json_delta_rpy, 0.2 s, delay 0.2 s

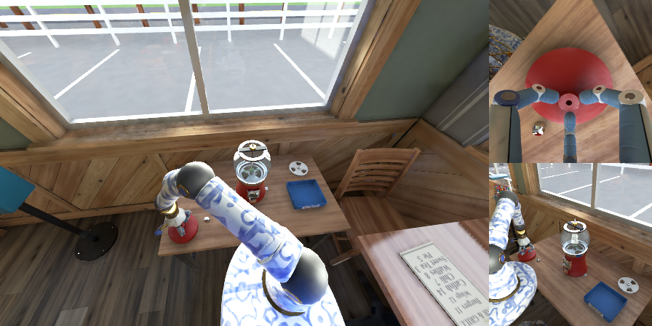R 368 424 40, 0 1 -100, 94 33 0, 34, tips 0 -27 131, 21 11 131, -22 11 131. Base. Head -7 49. Camera 18 142 883, 66 -8 -75, -12 -99 0

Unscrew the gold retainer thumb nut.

{"arm": {"position": {"x": 5.5, "y": -9.8, "z": 42.6}, "rotation": {"roll": 0.3, "pitch": -0.1, "yaw": -5.9}, "grip": 0.30, "thumb": {"thumb_x": 0.0, "thumb_y": 0.1, "thumb_z": 0.9}}}
